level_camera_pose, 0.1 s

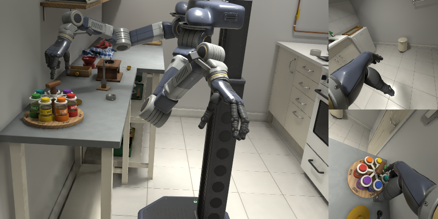R -396 377 1401, 0 100 0, -35 0 -94, 59, tips 15 -4 125, 14 97 125, 7 44 74, -10 40 66, -21 38 59. L 172 360 879, -21 91 -36, -68 12 72, 96, tips 15 12 123, 21 -106 124, 4 -106 125, -13 -107 122, -28 -104 102. Base. Camera 546, 2 34 94, 100 -7 0
R401594600500600500465500406059t500500500i500500500m500500500r500500500l500500500 L543590470479591464432512572096t500500500i500500500m500500500r500500500l500500500 B500500500

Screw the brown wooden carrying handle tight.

R399593589500600500465500406059i501500500m499500499l501500500 L543590470479591465432512572096
